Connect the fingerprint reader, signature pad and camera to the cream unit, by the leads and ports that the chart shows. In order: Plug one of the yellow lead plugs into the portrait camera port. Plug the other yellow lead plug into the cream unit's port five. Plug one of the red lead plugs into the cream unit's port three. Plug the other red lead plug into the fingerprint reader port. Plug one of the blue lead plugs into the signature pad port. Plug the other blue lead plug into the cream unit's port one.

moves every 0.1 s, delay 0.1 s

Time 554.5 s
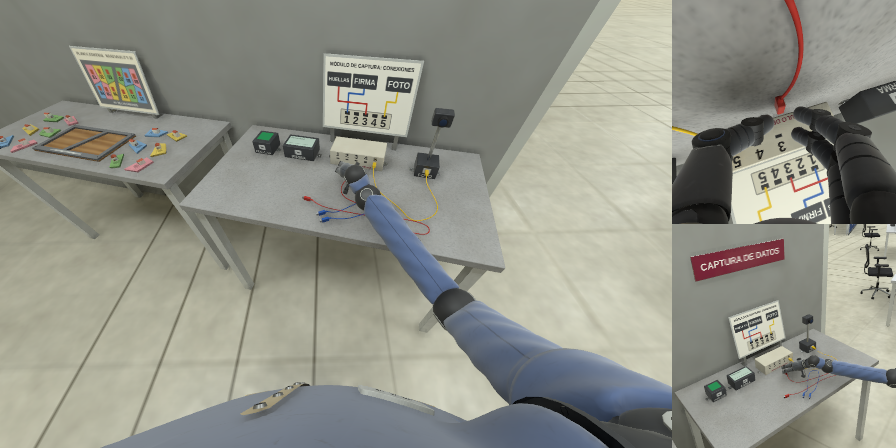C550 R515673473499557582410464524024t500475677i515522678m485521678e580666310

R499492499499493498500
R500495499499496499500
hold
hold
hold
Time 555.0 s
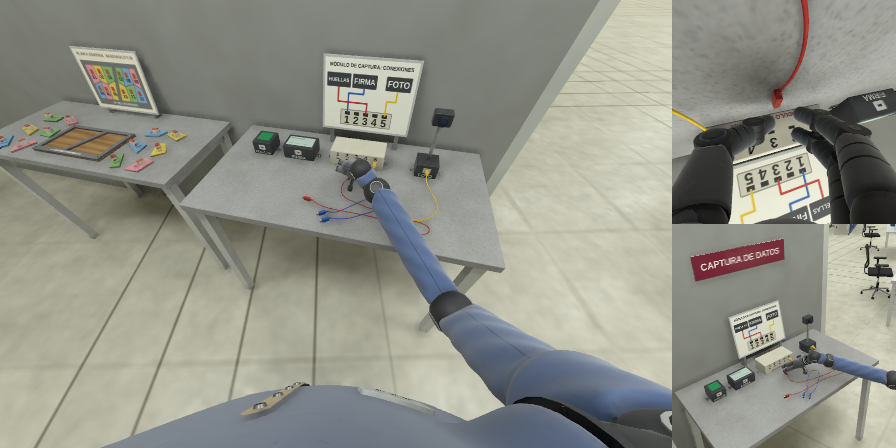C550 R515670473492560580406469514022t500477677i515522678m485521678e578667309

hold
R498503499500503500500
R497508498500506499500
R497513498500507499500
R498514498500506500500t500504500i500495500m500495500
R498511498500504500500t500505500i500494500m500494500
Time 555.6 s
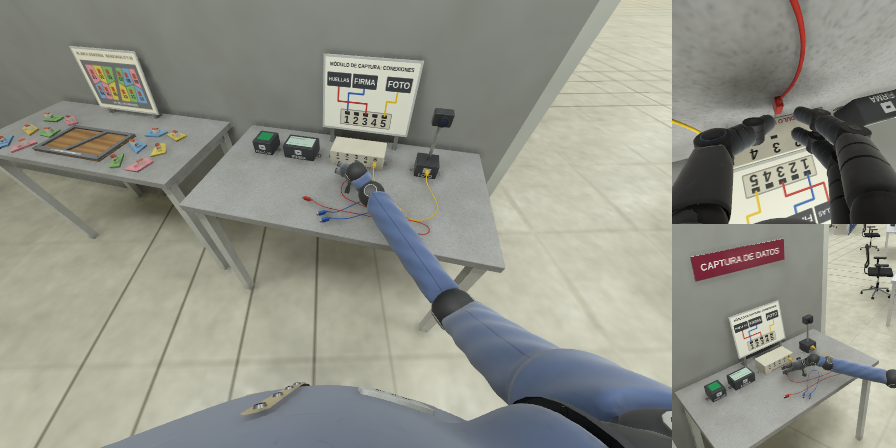C550 R514673472497560580407469520022t500477677i515522678m485521678e579665310

R498505499t500505500i500494500m500494500
R499502499t500505500i500494500m500494500
R499502499t500505500i500494500m500494500
R499501499t500505500i500494500m500494500
R499501499t500505500i500494500m500494500
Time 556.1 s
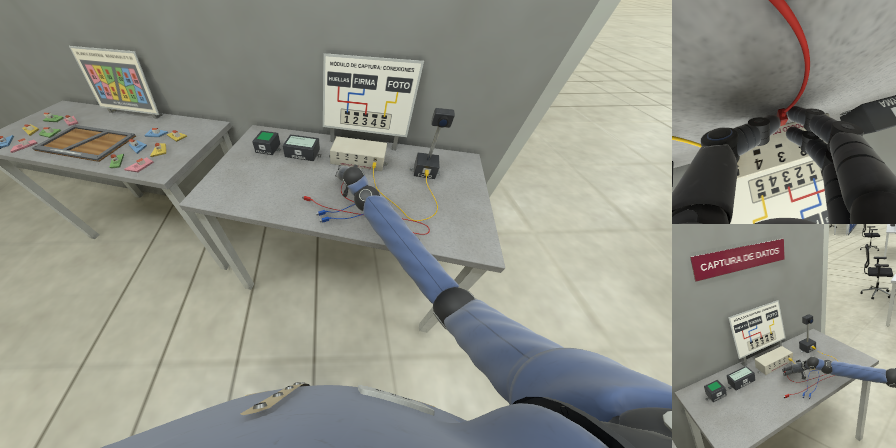C550 R514677472500560580408469524006t500484677i515513679m485513679e580665310

Rt500499500i500499499m500494499
Rm500494500
R499500500t500504499i500495498m500498499
Rt500509497i500492497m500497498
R499498499t500512496i500489497m500495497
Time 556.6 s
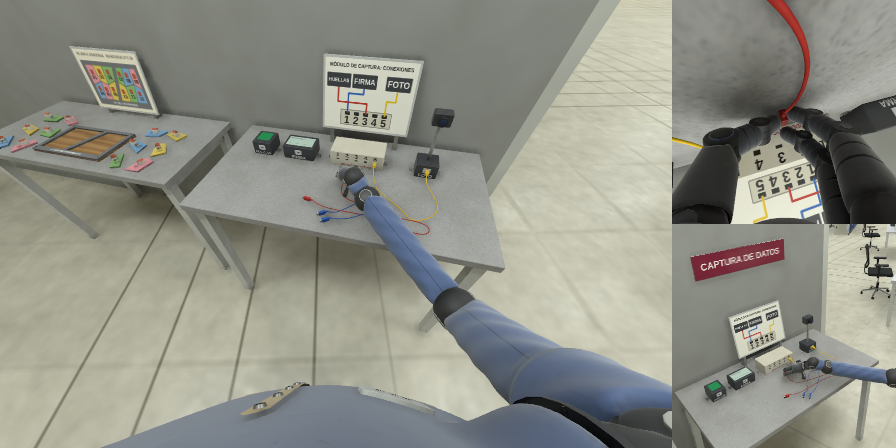C550 R514677472500560580408468524001t500485677i515513678m485505678e580665310

Ri500489496
R499497499t500508497i500490497m500497499
R499496499t500504498i500492497m500500499
R499491499t500505498i500491497m500499500
R499486499t500504498i500493497m500501500
